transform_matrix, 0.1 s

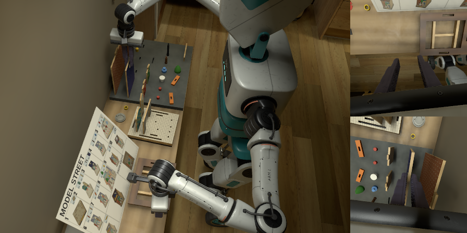R 529 -199 176, 0 0 -100, 99 -11 0, 12. L 360 440 158, 0 0 -100, 0 -100 0, 45. Base. Camera 360 806 1207, -3 -57 -82, -100 -3 6
right matrix: 0.113 0.994 -0.001 0.529 0.994 -0.113 -0.003 -0.199 -0.003 0.000 -1.000 0.176; gripper: 0.012
left matrix: 1.000 -0.003 0.002 0.360 -0.003 -1.000 0.003 0.440 0.002 -0.003 -1.000 0.158; gripper: 0.045
base: 0.000 0.000 0.000

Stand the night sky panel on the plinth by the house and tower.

right matrix: 0.113 0.994 0.000 0.529 0.994 -0.113 -0.003 -0.199 -0.003 0.000 -1.000 0.177; gripper: 0.000
